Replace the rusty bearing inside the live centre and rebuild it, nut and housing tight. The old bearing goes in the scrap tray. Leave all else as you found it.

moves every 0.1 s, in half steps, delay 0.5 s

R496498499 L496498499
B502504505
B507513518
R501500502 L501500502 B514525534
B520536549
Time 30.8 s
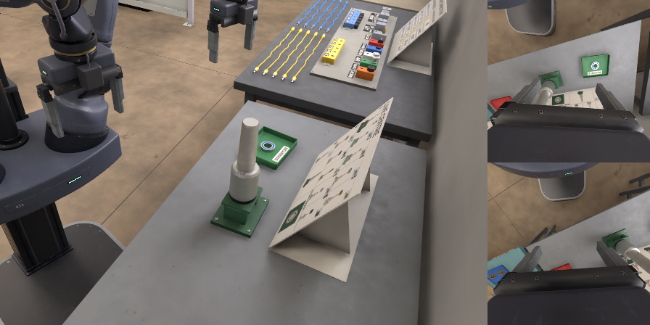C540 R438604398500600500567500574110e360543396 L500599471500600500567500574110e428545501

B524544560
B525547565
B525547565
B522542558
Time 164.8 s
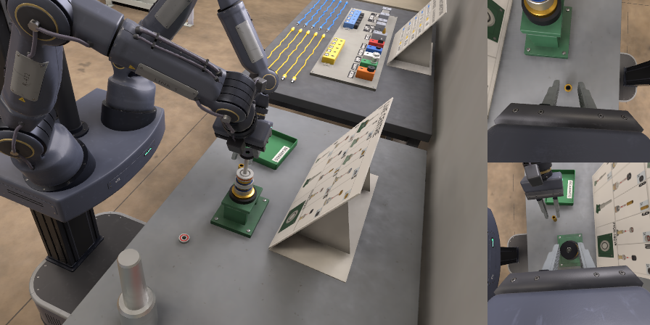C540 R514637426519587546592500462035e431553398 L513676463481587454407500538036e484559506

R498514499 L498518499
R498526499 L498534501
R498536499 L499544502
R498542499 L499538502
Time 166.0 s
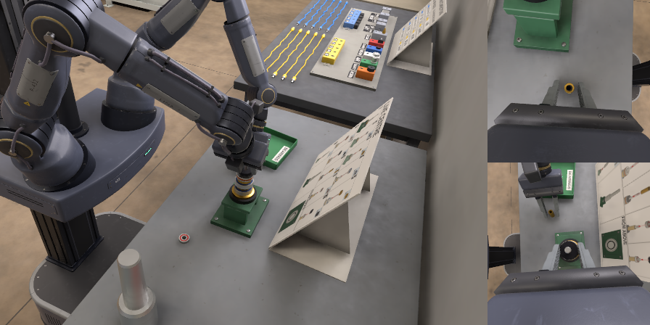C540 R514650426519587546592500462035e437556397 L513686463481587454407500538036e491565504

hold
hold
hold
hold
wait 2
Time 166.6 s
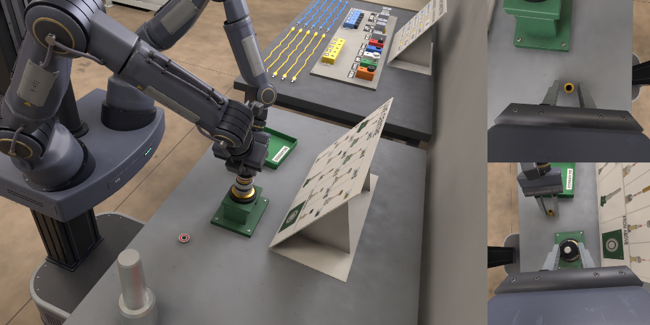C540 R514651426519587546593500462035e437556397 L512686463481587454407500538030e491565505

hold
hold
hold
R493494490 L498490499
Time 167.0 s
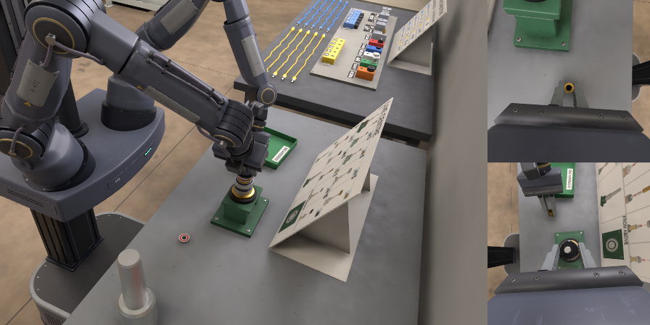C540 R514651426519587546593500462045e437556397 L513686463481587454407500538017e491565505

R486490475 L498476499
R478488460 L498452499
R470492452500500500490 L499432498
R462502450 L499416487
R459512455 L498406477e440456497
R452524463 L499400466
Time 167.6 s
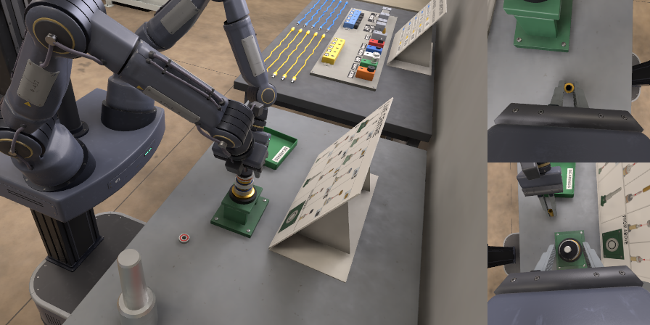C540 R514651425519587546593500462054e437556397 L513685463481587454407500538017e490565505

R447536468 L499402460
R438550470 L500404458
R430560469 L500406458
R429564471 L499412460
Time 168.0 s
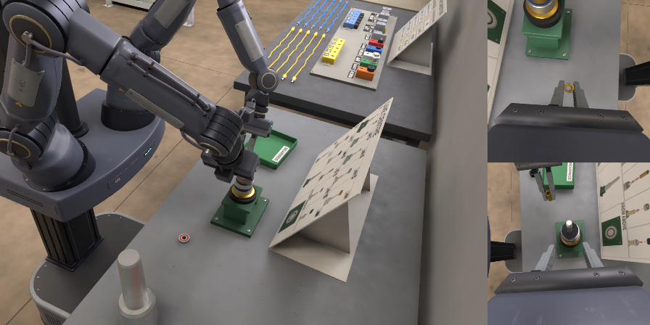C540 R508650416519587546592500462047e431555392 L513672462481587454407500538017e481557506

R433568472 L500418458
R446568478 L500432456
R461564485 L499450452
R479550492 L500468442
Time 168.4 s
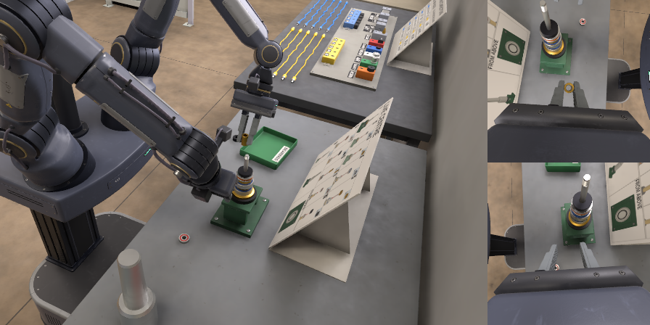C540 R496658408519586546592500462044e427554387 L513651454481587454407500538017e469549507

R490534497 L500482434
R496516499498500499500 L499496431
L500510435
L499520454
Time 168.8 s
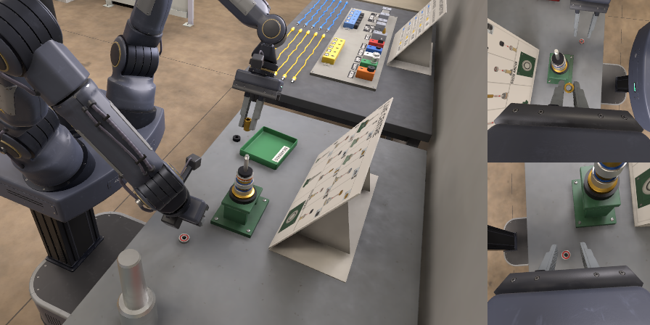C540 R482673402519586547592500462044e426558380 L513633445481587454407500538017e463547507

L499526475
L498524491
L498518499
L498512501
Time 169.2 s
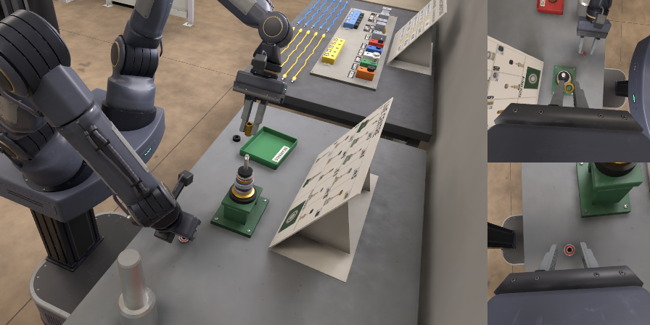C540 R480681401519587546592500462044e429562376 L513629431481587454407499538017e465548499

L499510504
L499508504
L499506502
L498506501
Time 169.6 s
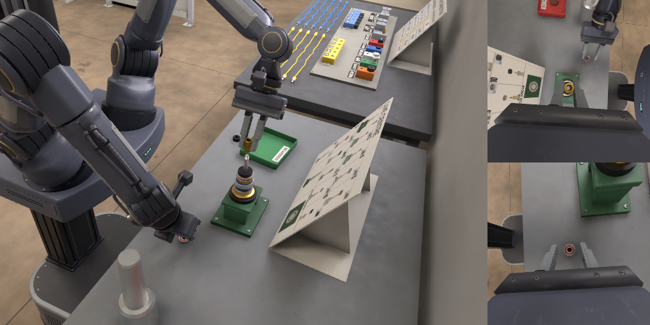C540 R480681401519587546592500462044e429562376 L513634423481587454407500538017e467550494

L498506501
hold
hold
hold
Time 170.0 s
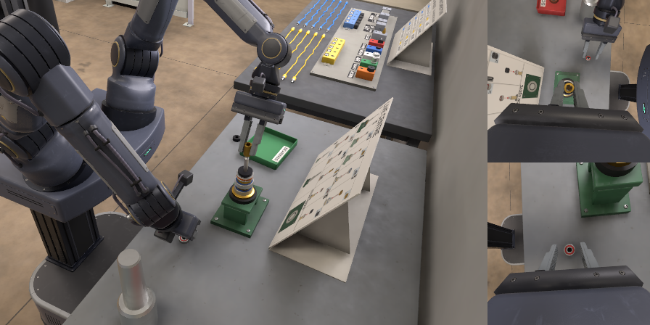C540 R480681401519587546592500462044e429562376 L513637424481587454407500538017e468551493

R499508502 L499504502
R499518502 L499512502
R499522502 L498522501
R499520502 L498530501
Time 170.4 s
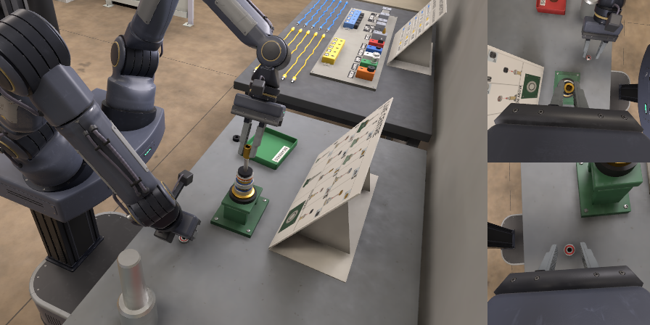C540 R480681401519587546592500462044e429562376 L513638424481587454407500538017e468551493

R498512501 L498534501
L498532499
L498524501
L498516501
